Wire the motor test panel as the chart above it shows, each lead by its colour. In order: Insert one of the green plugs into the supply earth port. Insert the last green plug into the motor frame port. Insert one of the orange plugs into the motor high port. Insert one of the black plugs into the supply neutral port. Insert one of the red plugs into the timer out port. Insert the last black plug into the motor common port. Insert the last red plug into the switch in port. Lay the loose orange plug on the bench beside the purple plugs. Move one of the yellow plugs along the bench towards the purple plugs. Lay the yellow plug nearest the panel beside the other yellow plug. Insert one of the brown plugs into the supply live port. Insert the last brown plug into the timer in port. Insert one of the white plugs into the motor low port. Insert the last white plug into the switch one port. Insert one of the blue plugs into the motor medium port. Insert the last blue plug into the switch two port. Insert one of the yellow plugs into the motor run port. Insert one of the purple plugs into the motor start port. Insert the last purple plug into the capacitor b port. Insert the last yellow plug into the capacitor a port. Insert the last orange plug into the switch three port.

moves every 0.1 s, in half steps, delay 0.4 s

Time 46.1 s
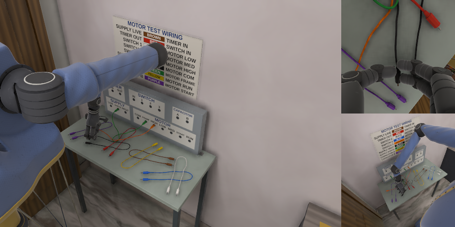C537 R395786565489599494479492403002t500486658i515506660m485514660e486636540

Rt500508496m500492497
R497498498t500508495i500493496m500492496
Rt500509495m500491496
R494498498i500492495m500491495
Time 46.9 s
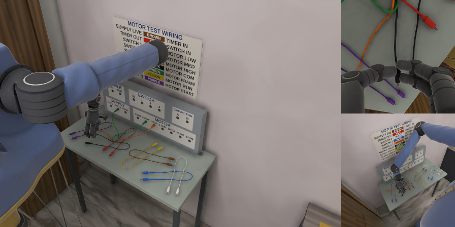C537 R394784565489599494479492403001t500486659i515506660m485514661e486635540

R498496499500502500500t500512493i500491494m500489494
R502482501500506500500i500490494m500488493
R507466505500514500500t500513492
R512442511500526500500i500489494m500487493e526466484
R520424514501538498500e536456476
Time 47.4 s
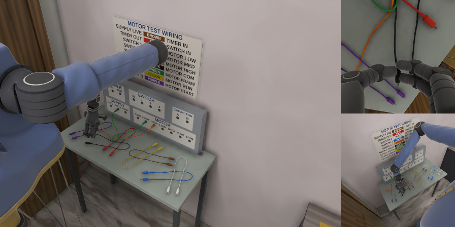C537 R394784565489599494479492403001t500486659i515505660m485514661e486635540

R528428519503552499500t500514491i500489493m500486493e541466468
R532446524503564499500t500515491i500489493
R537466528503572499500t500515490i500488492m500486492
R537488528501572498500t500516490m500485492
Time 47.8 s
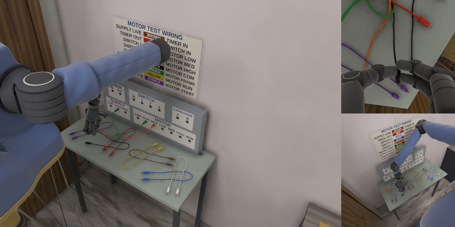C537 R396774567488599496464492407001t500486659i515505660m485514661e492628536

R535500526502572497500i500487492e521514480
R534502528503572495500t500517489m500484491
R535502526502572497500
R535504526502572497500t500518488i500486491m500483490
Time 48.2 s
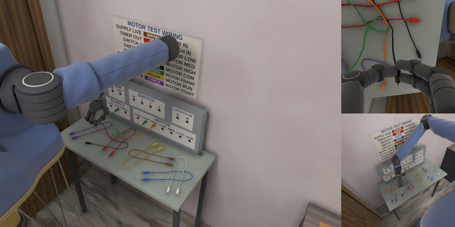C537 R404764572488599504424494436000t500487659i515505660m485514661e501627529

R537504528501572496500e502516497
R537504528501572496500e495510504
R535502531502570494500t500519487i500485490m500482490
R533506530501568496500
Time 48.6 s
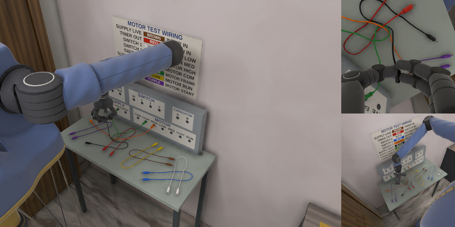C537 R413765579495599511401496486000t500487659i515504660m485514661e503631526

R534512535499554497500
R533520540499536497500t500520486i500484490m500481489
R527522535499518497500
R518520527t500518488i500486491m500483490e490510508
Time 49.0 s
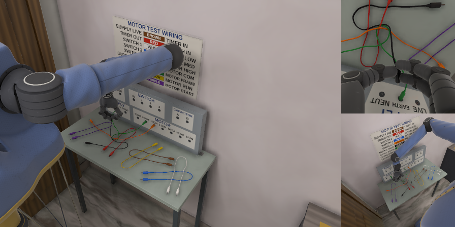C537 R422766586504599512408499540000t500487659i515504660m485514661e502634527

R509510516t500515490i500489493m500485492
hold
hold
hold
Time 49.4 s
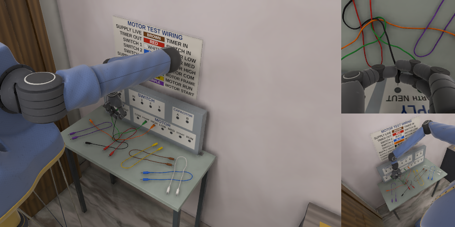C537 R429771594507599510420500560000t500487659i515504660m485514661e500638528

hold
hold
R497496501
R497496501
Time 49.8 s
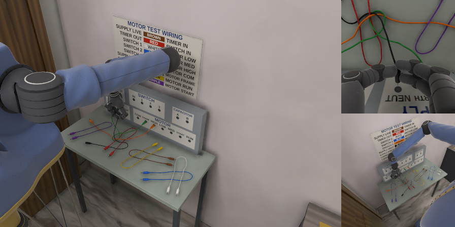C537 R430772595508599510420500560000t500487659i515504660m485514661e500638529

hold
hold
hold
R501496506
R505496511
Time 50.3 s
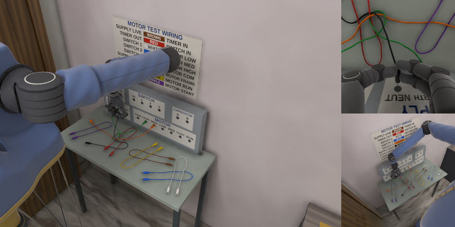C537 R430772596508599510420500560000t500487659i515504660m485514661e500638529

R505498511
R503500507
R503504507
R503504509
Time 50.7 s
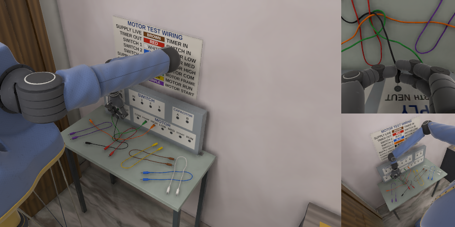C537 R430772597508599510420500560000t500487659i515504660m485514661e499638529

R505500511
R507496512503500499500
R508496513t500517489i500487491m500484491
R507496515t500519487i500486490m500482490
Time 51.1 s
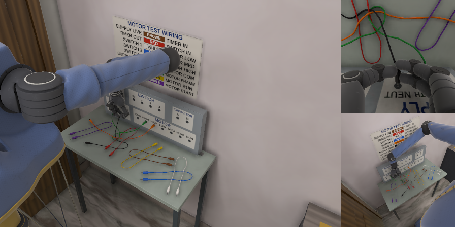C537 R432773599508599510420500560000t500487659i515504660m485514661e499638529

R509496518t500521486i500484489m500481489
R511496520
R509496516
Rt500521485
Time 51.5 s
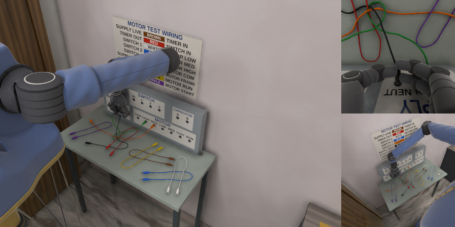C537 R433773600508599511420500560000t500487659i515504660m485513661e499638529

hold
hold
R504496508t500519487i500487491m500483490
R501496503t500509493i500498495m500492494
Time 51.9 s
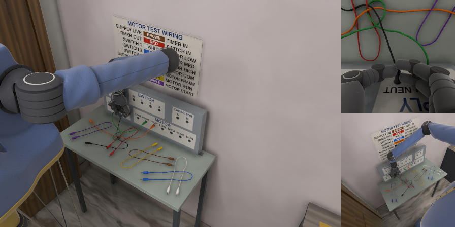C537 R434773601508599511420500560000t500487659i515503660m485513661e499639529

R499498502t500497499i500511499m500502498
R498498499t500493501i500514500m500505499
Rt500492501i500514501m500506500
R497492498t500494500i500508501m500505500
R493478495t500498499i500503500m500502500e501482503
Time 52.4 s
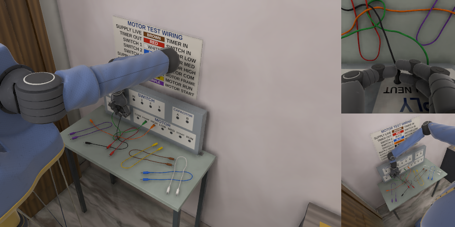C537 R434773601508599511420500560001t500486659i515506660m485514661e499639529

R491464489498498499500t500498500i500502500m500502500e504474501
R481458468498490499500i500502500m500502500e514480490
R471462444500476500500t500499500e517478485
R465476427500458500500
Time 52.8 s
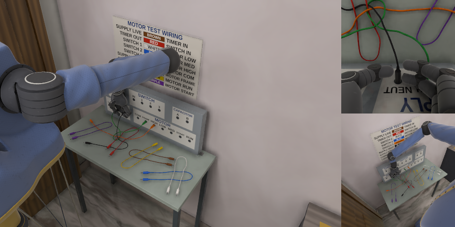C537 R434773602508599511420500560018t500479659i515519660m485519660e499639529

R463490419500442500500t500505500i500495500m500495500
R471500432497432501500t500506500
R484504453497428501500i500495500m500495500e522486479
R491506467499428502500t500503500i500495500m500495500e522482479
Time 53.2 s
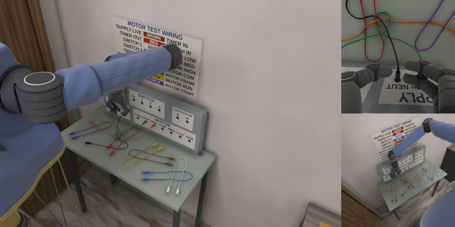C537 R429764593507599512412500548022t500477659i515521660m485521660e503631526

R495506472499428502500t500503500i500495500m500495500
R495506472497426501500t500503500i500495500m500495500
R495504475500426500500t500504500i500495500m500495500
R495504475500428500500t500504500i500495500m500495500e510488490
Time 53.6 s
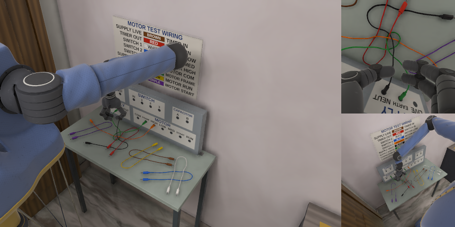C537 R425765579500599513400500498011t500483659i515516660m485516660e508628521

R495504472500428500500t500504500i500496500m500496500e506480495
R494504474500426500500t500504500e501482498
R494506474498426499500t500504497i500496498m500496498
R495506475500426500500t500510493i500491495m500491495
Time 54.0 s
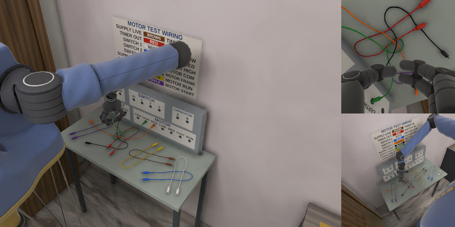C537 R424767573493599510417500444001t500487659i515510660m485510660e511626519

R494504477500428500500t500516488i500486491m500486491
R494506474500428500500i500487492m500487492
R494506474500426500500t500507496i500494497m500494497
R494504474501426498500t500502499i500498499m500498499
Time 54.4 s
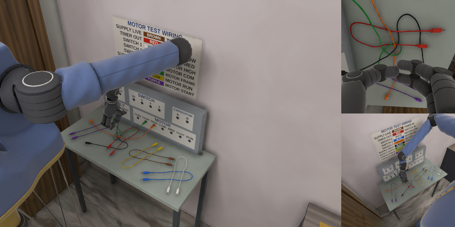C537 R423769568490599505460500408000t500492658i515506659m485506659e510622520

R494504474501428498500t500499500i500501500m500501500
R493506476501428498500t500498501i500502501m500502501
R494508474500428500500t500497501i500503501m500503501
R494510474500430500500t500498501i500502501m500502501
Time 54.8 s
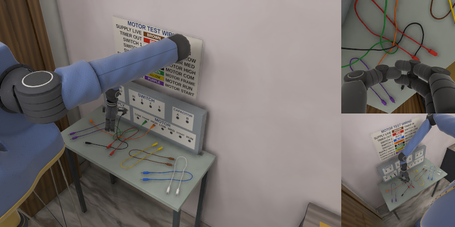C537 R422770562489599498516500401000t500494656i515503658m485503658e507619523

R494520477501434498500
R495540482501448498500t500503499i500498499m500498499
R495558487500466500500t500510494i500492495m500492495
R496556492500484500500t500516489i500486491m500486491e538634455
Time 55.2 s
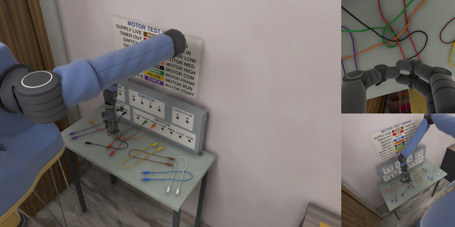C537 R422772556492599494565501424000t500492657i515506659m485506659e503616527

R498542499t500513491i500488493m500488493e551636440
R505526496t500505495i500497496m500497496e528576463
Rt500491502i500510501m500510501e506516492
Rt500481505i500517503m500517503
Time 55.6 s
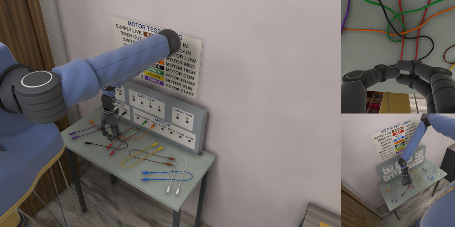C537 R421782553495600491587500452000t500494656i515504658m485504658e501628528

Rt500481505i500518503m500518503
Rt500488502
Rt500496500i500505501m500505501
Rt500500499i500501500
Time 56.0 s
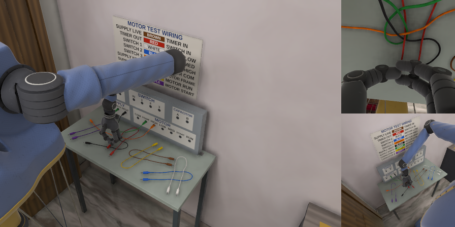C537 R422787553495599491588500452000t500494654i515506657m485506657e505638524

hold
Rt500501500m500499500
Ri500499500
hold
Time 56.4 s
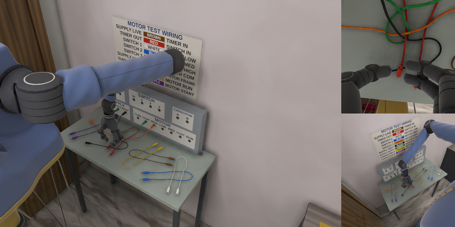C537 R421787553495600491587500452025t500475659i515523660m485523660e505638524

hold
R498500496505504496500
R498504492510508490500
R498506489512510486500
R497506491515510486500
R497510491512510486500
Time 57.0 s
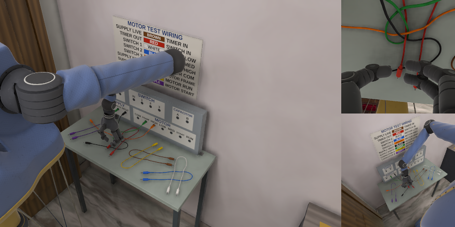C537 R421787553495600492587500451023t500476659i515522660m485522660e505638524

R498514492509510487500
R498516496506506492500
R497518498
R498510499
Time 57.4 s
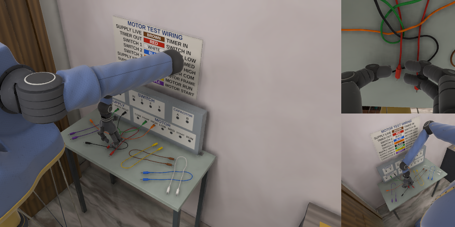C537 R421789551504600502583497445023t500476659i515522660m485522660e502640526

R498502499
Rt500504500i500496500m500496500
Rt500505500i500495500m500495500
Ri500495500m500495500
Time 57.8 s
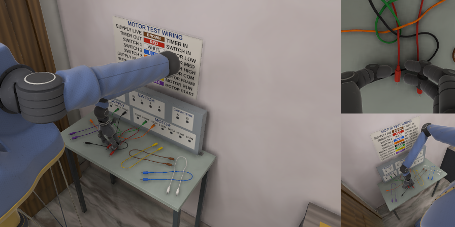C537 R422793550509599505581495441023t500476659i515522660m485522660e499643528

Rt500503500i500495500m500495500
Rt500503500i500495500m500495500
Rt500503500i500495500m500495500
Rt500499500i500495500m500500499
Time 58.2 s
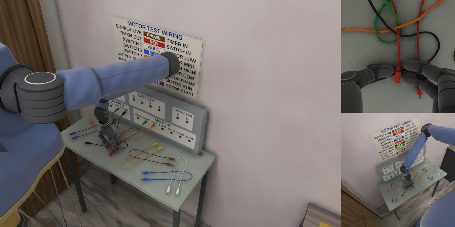C537 R422793551509599505581495442016t500480659i515518660m485518660e499643528

Ri500498500m500501500
Rt500506497i500496498m500495498
Rt500512494i500493495m500490496
R498496499t500516491i500489493m500487494
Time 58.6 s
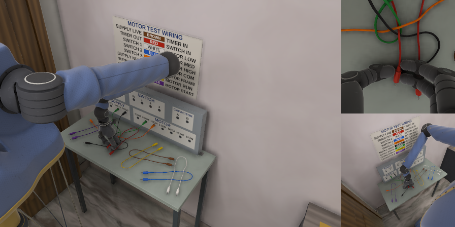C537 R422793550509599505581495442008t500483659i515513660m485514660e499643528

R498488499
R498480499m500488494
R497470498
R496462499
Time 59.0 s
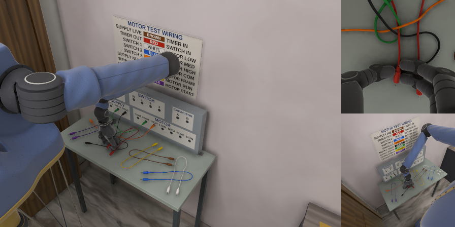C537 R422793550509599505581495442006t500484658i515511659m485513660e499643528

R497462501
R498468499
R497482498
R498492499
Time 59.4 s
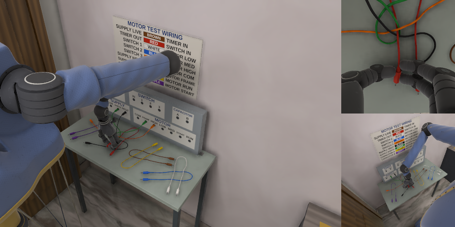C537 R422788550509599505581496441005t500485658i515511659m485513660e501639527

hold
hold
R497480505500508500500
R497460508500516500500t500517489i500486492m500485492
